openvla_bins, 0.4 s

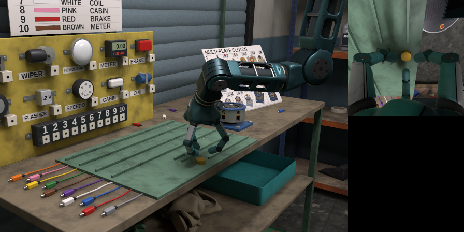R 76 104 1064, -1 96 27, 39 25 -89, 38, tips 0 -27 137, 23 14 136, -23 14 136. Base. Camera 414, 1 -97 -26

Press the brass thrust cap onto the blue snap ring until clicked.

127 133 129 128 128 128 66 128 128 128 128 128 128 128 128 128 128 128 128
